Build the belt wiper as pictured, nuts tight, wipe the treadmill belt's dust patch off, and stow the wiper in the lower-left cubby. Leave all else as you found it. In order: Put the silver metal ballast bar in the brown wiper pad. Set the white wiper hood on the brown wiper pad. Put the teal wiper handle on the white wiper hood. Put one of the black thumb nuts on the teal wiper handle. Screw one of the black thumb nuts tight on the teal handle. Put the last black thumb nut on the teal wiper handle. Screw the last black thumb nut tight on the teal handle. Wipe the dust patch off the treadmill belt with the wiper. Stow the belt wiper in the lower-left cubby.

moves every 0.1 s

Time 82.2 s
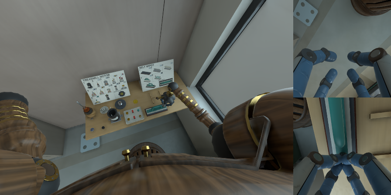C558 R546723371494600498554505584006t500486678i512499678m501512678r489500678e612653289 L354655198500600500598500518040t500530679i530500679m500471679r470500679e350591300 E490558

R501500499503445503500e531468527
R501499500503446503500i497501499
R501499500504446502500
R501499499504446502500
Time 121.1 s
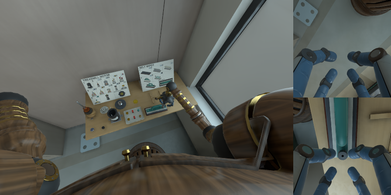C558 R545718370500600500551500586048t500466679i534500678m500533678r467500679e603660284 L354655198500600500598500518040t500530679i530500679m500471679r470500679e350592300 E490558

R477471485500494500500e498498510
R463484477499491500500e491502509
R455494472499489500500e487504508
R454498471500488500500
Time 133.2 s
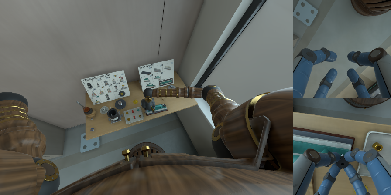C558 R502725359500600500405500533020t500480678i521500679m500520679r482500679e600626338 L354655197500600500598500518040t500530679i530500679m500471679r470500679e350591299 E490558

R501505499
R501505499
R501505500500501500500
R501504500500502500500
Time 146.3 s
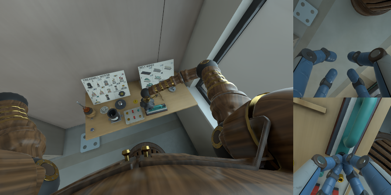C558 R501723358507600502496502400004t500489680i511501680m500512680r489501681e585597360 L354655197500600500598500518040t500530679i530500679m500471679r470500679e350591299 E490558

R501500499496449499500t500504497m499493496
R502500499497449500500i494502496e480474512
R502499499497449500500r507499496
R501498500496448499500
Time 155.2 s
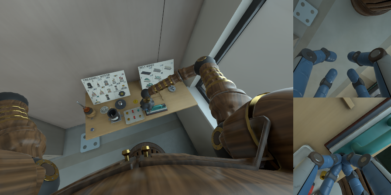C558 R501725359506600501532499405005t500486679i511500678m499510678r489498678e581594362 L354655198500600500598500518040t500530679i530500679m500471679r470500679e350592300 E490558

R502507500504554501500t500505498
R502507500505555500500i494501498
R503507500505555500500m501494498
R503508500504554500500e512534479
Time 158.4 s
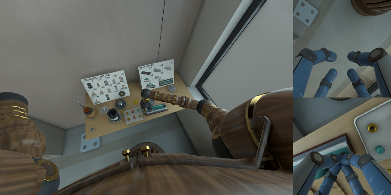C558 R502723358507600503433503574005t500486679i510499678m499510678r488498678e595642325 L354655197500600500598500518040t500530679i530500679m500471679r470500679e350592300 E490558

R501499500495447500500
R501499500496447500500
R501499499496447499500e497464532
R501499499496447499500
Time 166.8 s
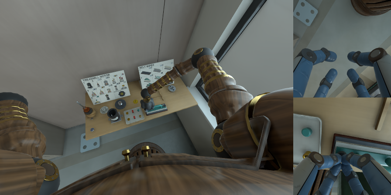C558 R501723358507600502597494478005t500486679i510499678m498510679r488498679e572581366 L354655197500600500598500518040t500530679i530500679m500471679r470500679e350591299 E490558

R501499499497469500500
R502500499499489500500
R502500500500499500500
hold
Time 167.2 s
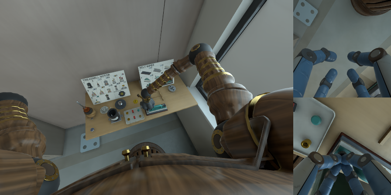C558 R502723358507600502600493506005t500486679i510499678m498510679r488498679e569578367 L355655197500600500598500518040t500530679i530500679m500471679r470500679e350591299 E490558

hold
R501500499
R501507499
R501514499500504500500
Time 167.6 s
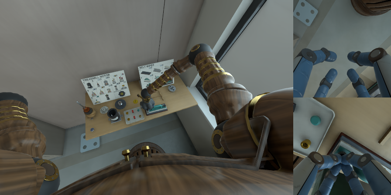C558 R502725358507600502600493506005t500486679i510499678m498510679r488498679e569579367 L354655197500600500598500518040t500530679i530500679m500471679r470500679e350591299 E490558

R501511499502522501500
R502507499503541501500i497500499m500495498r503501499
R502507499503550501500i496500499e518528491
R502507499504552501500t500504498m500495498e518528490
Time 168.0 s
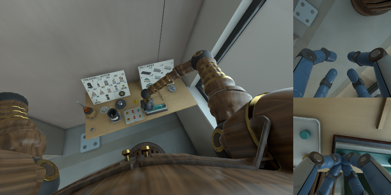C558 R501726359507600501589495456004t500486679i510498678m499510678r489497678e575587365 L355655198500600500598500518040t500530679i530500679m500471679r470500679e350592300 E490558

R502507499504552501500i495501498r503502499e519530488
R502507499504552501500m501495498r504502499e519531486
R502507499504553501500t500505498e517532485
R502507499504554501500
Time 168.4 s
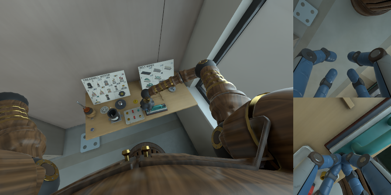C558 R501726359506600501531499405004t500486679i510498679m499509678r489497678e584598360 L354655198500600500598500518040t500530679i530500679m500471679r470500679e351592300 E490558

R503507500504554500500i494502498m501494498r504503499
R503507500504555500500i495501498m500495498r503502499
R502508500505555500500
R503508500505554500500i495501497
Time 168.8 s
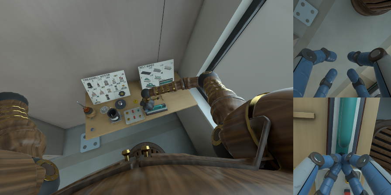C558 R501725359506600501451504413004t500486679i510498679m499509678r489498678e592612351 L354655198500600500598500518040t500530679i530500679m500471679r470500679e350592300 E490558

R503508499504554500500m500495498e508535475
R503508499504555500500r503501498e505535474
R503508499504555500500i496500498m500496498e503537472
R504507499504555500500t500504498e501538469
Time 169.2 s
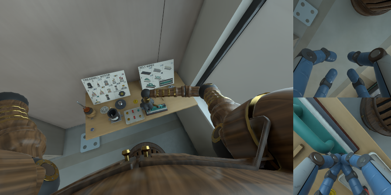C558 R501726359506600501403506477003t500486679i510498678m499509678r488497678e596627340 L354655198500600500598500518040t500530679i530500679m500471679r470500679e351592300 E490558

R503507499504555500500e498537467
R502507500504555500500e495537466
R502507500504554500500i497501498m499497498e492537465
R503507500504554500500e490535463
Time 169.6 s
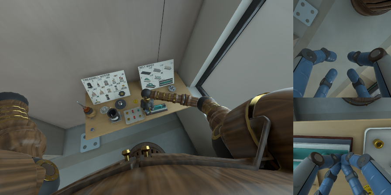C558 R501726359506600501417504556004t500486679i510498678m499509678r488497678e595642325 L354655198500600500598500518040t500530679i530500679m500471679r470500679e350592300 E490558

R503507500504555500500r503501498e486534462
R503507500504555499500t500503498i497502499e482533461
R503506500504555499500e479531461
R503506499504555500500m498497499e476529460
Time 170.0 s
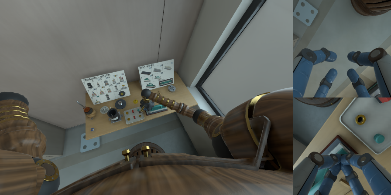C558 R501726359506600501485500599004t500486679i510498678m499509678r488498678e589656308 L355655198500600500598500518040t500530679i530500679m500471679r470500679e351592301 E490558

R503506499504555500500e473527460
R503506499504554499500t500503498i498501499e469524461
R504501499503538499500e476515474
R504493499e490505492
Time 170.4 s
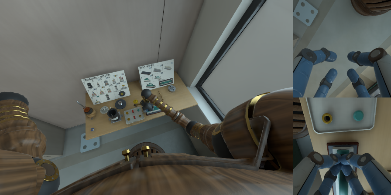C558 R501726359506600501555496584005t500485679i510498678m499510678r488498678e578666293 L355655198500600500598500518040t500530679i530500679m500471679r470500679e351592301 E490558

R502491500500488499500m499497498e507494513
R501494500498464499500r503500498e520484530
R501499499498467499500e518484527
R502500499499485499500
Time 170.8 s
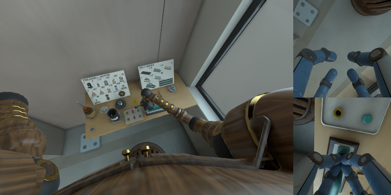C558 R502724359507600502524496597005t500486679i510499678m498510678r488498678e584662300 L354655198500600500598500518040t500530679i530500679m500471679r470500679e350591300 E490558

hold
R501499499
hold
R502500500499500502500t500502499i499500499m499498499r502500499
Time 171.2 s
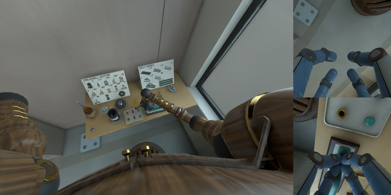C558 R502724359507600502521497598005t500486679i510499678m498510678r488498678e584661301 L354655197500600500598500518040t500530679i530500679m500471679r470500679e351592300 E490558

R503501500498500506500t500495500i507500500m499507500r495500500
R503501500499500507500t500487500i516500501m499516501r486500501
Rt500485501i519500501m499520501r484500501
Rt500490500m500515501r487501501
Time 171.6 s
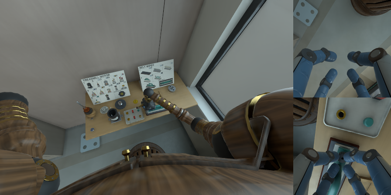C558 R502724359500600500521500598022t500477679i519499678m497519678r480498678e586662298 L354655197500600500598500518040t500530679i530500679m500471679r470500679e350592300 E490558

Ri507501501m501507500r494501501
R500502499
R501506499i500501500m501500500r500501500
R502510499t500501500i499500500m501499500
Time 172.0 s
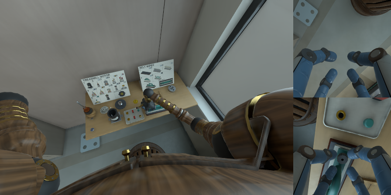C558 R502725359500600500521500598039t500471678i530500679m498529679r471499679e586662298 L354655198500600500598500518040t500530679i530500679m500471679r470500679e351592300 E490558

R502511499
R501508499i499500500m501499500
hold
R501501499i499500500m501499500r501501500
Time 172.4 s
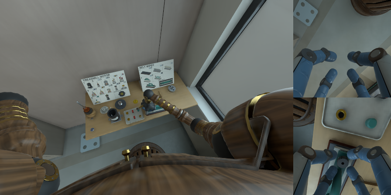C558 R502729359500600500521500598037t500472678i529500679m499529679r472499679e586662297 L354655198500600500598500518040t500530679i530500679m500471679r470500679e350592300 E490558

R501500499
hold
Rt500504500i495500500m500496500r505500500
R501500499500501500500m500495500
Rt500504500i495500500r505500500
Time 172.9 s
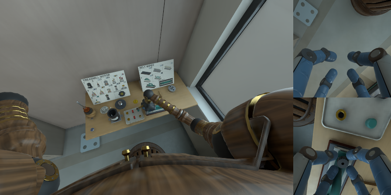C558 R502729359500600500521500598031t500475678i525500679m500525679r475500679e586662297 L354655198500600500598500518040t500530679i530500679m500471679r470500679e350592300 E490558

Rt500504500i494500500m500495500r505500500
Rt500504500i495500500m500499500r505500500
Rt500504501i497500500r505500500
R501501499t500504500i500500499m500501499r501500499
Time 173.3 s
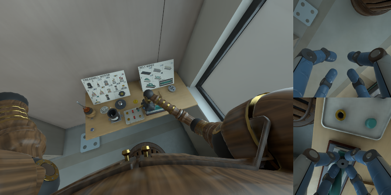C558 R502729359500600500522500598025t500479679i522500680m500524679r479500680e586663297 L354655198500600500598500518040t500530679i530500679m500471679r470500679e350592300 E490558

R501503499t500502499i494500497m500495498r506500497
R501504499500503500500t500509494i482501491m500484492r516500491
R501503500500509500500t500515490i473501484m500474485r526500484
R501502500500514500500t500518489i469501481m500471482r530500481
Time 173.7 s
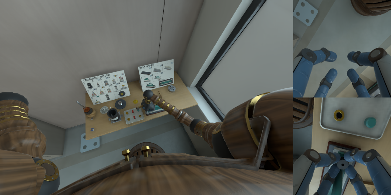C558 R501730359500600500528500596021t500481678i520498679m500522678r480500678e584663295 L354655198500600500598500518040t500530679i530500679m500471679r470500679e350592300 E490558

R502502499500516501500i470502482m500472483
R502501499500517500500
R501501499500517500500i471505482r528500483e490506492
R501501500500516500500
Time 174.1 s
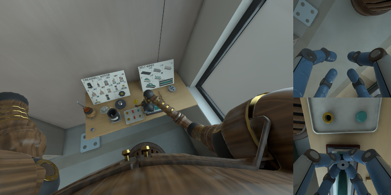C558 R502730359500600500550500586020t500482677i520496679m501522678r481501678e580666290 L354655198500600500598500518040t500530679i530500679m500471679r470500679e351592300 E490558

R502501500500516500500
R502501499500516500500i471507482
R502501499500517500500
R502501499500514499500
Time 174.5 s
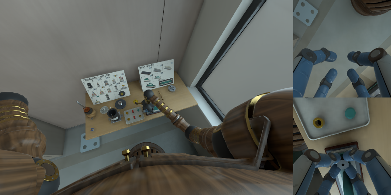C558 R502730359499600500570501572020t500482677i520497679m501521678r481501678e575669285 L354655198500600500598500518040t500530679i530500679m500471679r470500679e351591300 E490558

hold
Ri471508482m498472484r527498483
hold
Ri471509482m497472484r528497483
Rt500509495i483504491m498484492r516498492
